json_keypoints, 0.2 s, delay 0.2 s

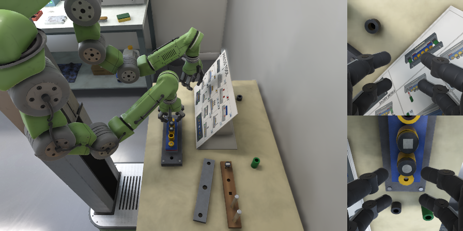R 351 88 124, -1 18 -98, -100 -4 0, 36, tips 18 -26 147, 18 26 147, -18 25 146, -18 -25 146. L 451 278 150, 0 0 -100, 75 66 0, 33, tips 19 25 147, 18 -24 146, -18 -24 147, -18 24 146. Base. Camera 413 -567 927, -5 64 -77, 100 2 -5
{"right": {"points": [351.7, 67.3, 242.6, 379.2, 89.6, 124.6, 322.9, 87.2, 124.4], "thumb": [18.2, -26.2, 146.9], "index": [18.4, 26.1, 146.8], "middle": [-18.4, 24.8, 146.1], "ring": [-18.4, -25.0, 146.2]}, "left": {"points": [451.2, 277.9, 269.5, 471.2, 295.5, 149.5, 431.2, 260.4, 149.5], "thumb": [18.8, 24.8, 147.0], "index": [18.4, -24.3, 146.2], "middle": [-18.4, -23.9, 146.6], "ring": [-18.4, 24.2, 146.2]}, "base": [0.0, 0.0, 0.000]}

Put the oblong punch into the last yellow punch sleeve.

{"right": {"points": [394.6, 35.4, 252.5, 421.1, 38.0, 132.1, 369.6, 61.2, 134.5], "index": [18.4, 26.7, 147.1], "middle": [-18.4, 25.5, 146.1], "ring": [-18.4, -25.9, 146.3]}, "left": {"points": [451.2, 278.0, 269.5, 471.1, 295.5, 149.5, 431.3, 260.6, 149.5], "index": [18.4, -24.2, 146.2], "middle": [-18.4, -24.0, 146.0], "ring": [-18.4, 24.3, 146.1]}}
